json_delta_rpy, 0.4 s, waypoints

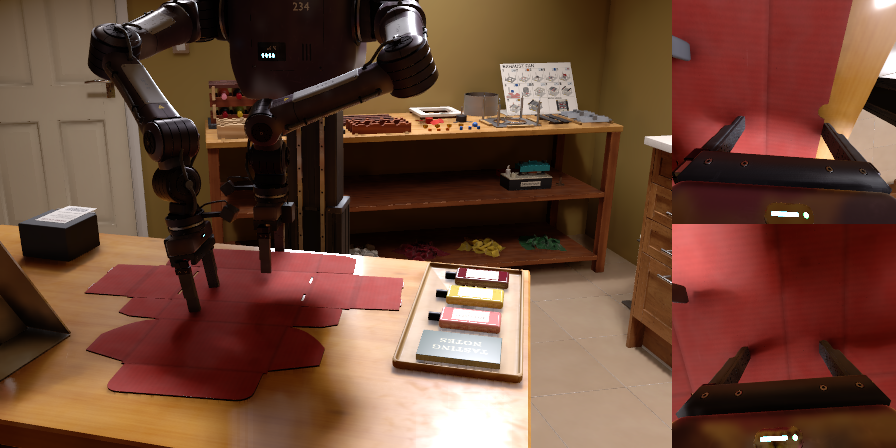R 536 -52 926, -1 17 -98, 100 7 0, 100. L 350 23 933, 2 1 -100, -100 -7 -2, 110. Base. Camera 1645 437 1445, -93 -20 -31, -21 98 0

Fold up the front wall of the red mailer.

{"right": {"position": {"x": -1.9, "y": -2.4, "z": -14.7}, "rotation": {"roll": 0.0, "pitch": -0.8, "yaw": 0.4}}, "left": {"position": {"x": 26.2, "y": 0.4, "z": 40.8}, "rotation": {"roll": 0.0, "pitch": -3.4, "yaw": 0.5}}, "base": {"forward": 0.0, "left": -0.1, "turn_left": 0.0}}
